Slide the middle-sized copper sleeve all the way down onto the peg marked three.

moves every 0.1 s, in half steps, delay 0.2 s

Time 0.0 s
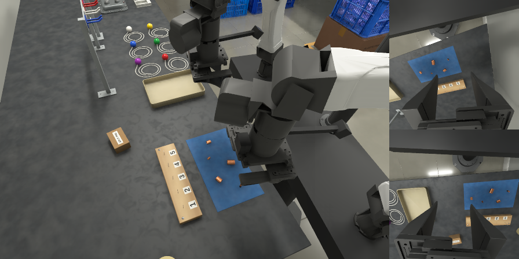C551 R522609383499600499523499403075 L541609313499600499522500403075

hold
R496500520 L494506512498498506500
R490498550 L482514528496494514500
R487496582 L467528552490490524500
R481494600 L453540576488486534460
R479494606 L445554595484484540460
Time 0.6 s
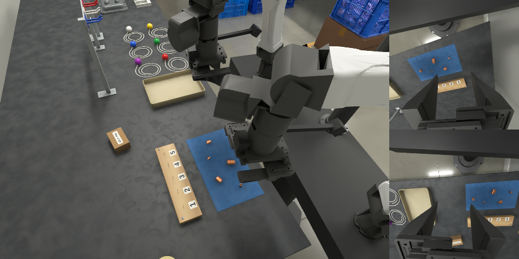C551 R521609390500600500523500403075 L538611316493600497525499403075

R479496604 L445568601484484540475
R477498606 L447578601482482540500
R477498608 L447582601482482540500
R477498606 L447584599482482542500
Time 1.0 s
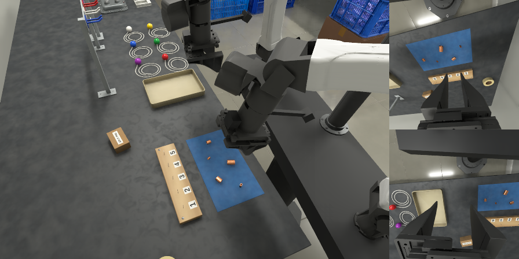C551 R517609406500600500523500403075 L529619331472595489533499406028

R479500598 L449588594484482542500
R485500574 L451592590482482542500
R492500542 L453592584482484542500
L457582576484484540500
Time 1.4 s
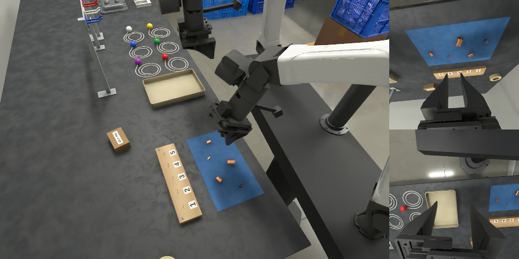C551 R512609425500600500524500403075 L519634349449582474545500411028

L461568568488486538500
L469552554490488532500
L476540540492492524500
L486528526494494516500
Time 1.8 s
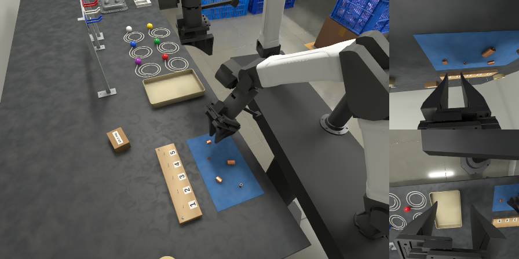C551 R512609427500600500523500403075 L513645359437569464552503414028

hold
hold
L498504506500500502500
hold
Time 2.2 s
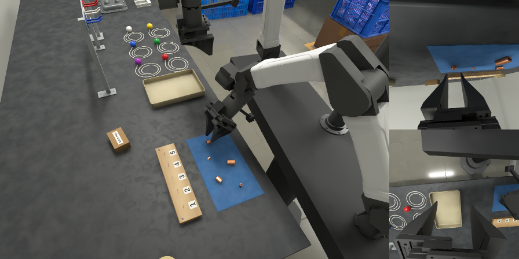C551 R512609427500600500523500403075 L511649362433563460554505416028

hold
L498510504
L498520504
L500526504498498500500
L502530500
L502528498
hold
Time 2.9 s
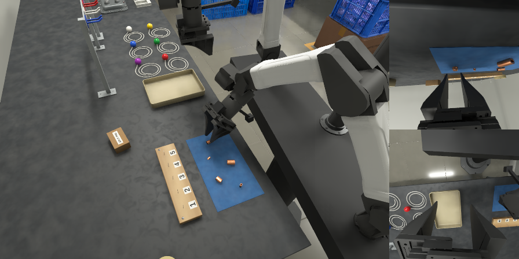C551 R512609427500600500523500403075 L511651363433563460555505416028

L500512502
hold
hold
hold
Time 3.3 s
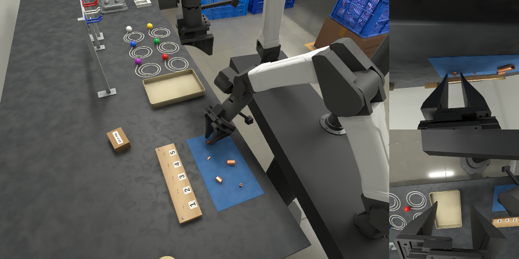C551 R512609427500600500523500403075 L511653363433563460555505416028

L506512494496498498500
L508514490494498498500
hold
L506512492494500498500
hold
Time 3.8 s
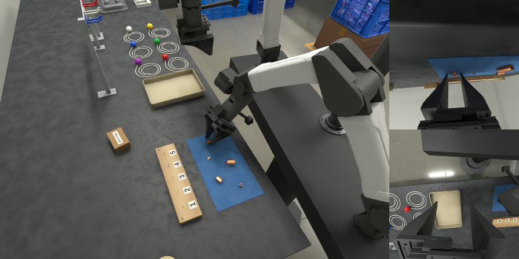C551 R512609427500600500523500403075 L511653362434563459555504417028

hold
L506512494494500498471
hold
hold
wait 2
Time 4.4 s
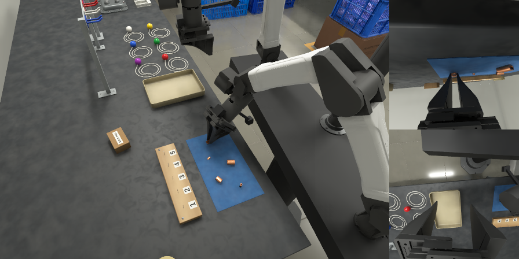C551 R512609427500600500523500403075 L512653362434563459555504417012

hold
L500494484490506494500
L496478476484512490500
L492468472478522484500
L486458472476526480500
L482456474476530478500
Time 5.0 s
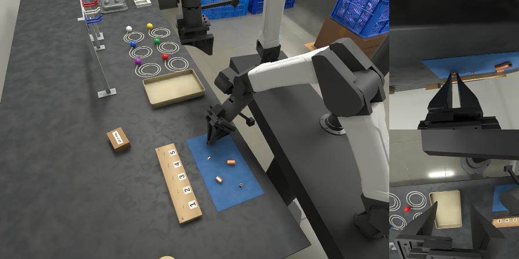C551 R512609427500600500523500403075 L511652360434563458550495413012

L480456480476532478500
L480460486476532480500
L480462488476532480500
L480462486476534480500
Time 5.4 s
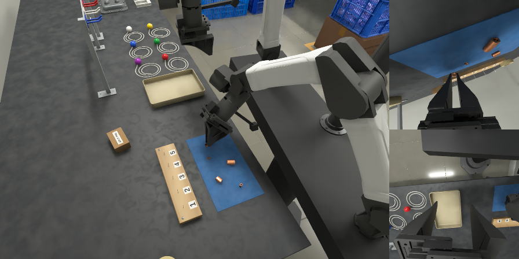C551 R512609427500600500523500403075 L509648355436565459532474409012

L480462484476534478500
L480466482476534478500
L478464482476532478500
L478466480476532478500
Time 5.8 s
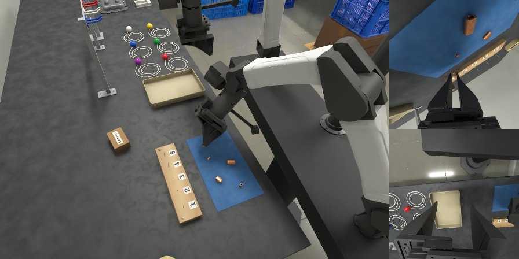C551 R512609427500600500523500403075 L507644352437567461509456410012

L478470478476534478500
L476476476476534478500
L476478476474534478500
L474476478476532478500
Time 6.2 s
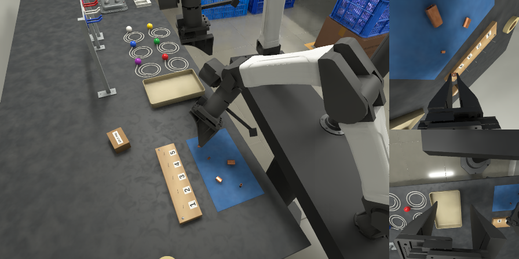C551 R512609427500600500523500403075 L504641348439570463485443419012

L476480478474534478500
L480486476474534476500
L484494476472534474500
L482494476472532476500
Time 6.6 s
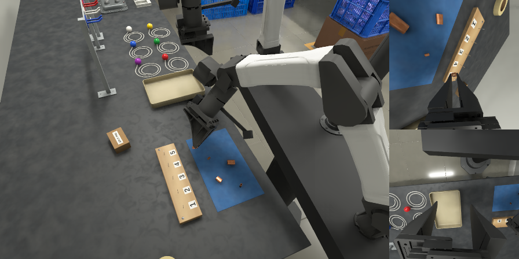C551 R512609427500600500523500403075 L501638345440571464466436431012

L480496474472532476500
L482498474472532474500
L484500474472534474500
L484502474472534474500
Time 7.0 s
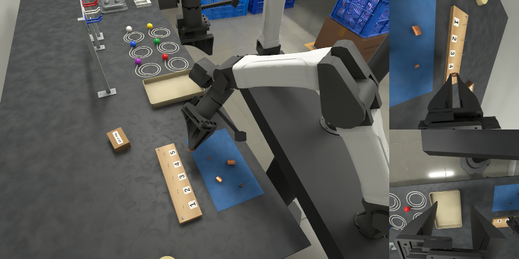C551 R512609427500600500523500403075 L497635340443573463443432454012

L484504474472534474500
L484506474472534474500
L484508472470534472500
L486510472470532472500
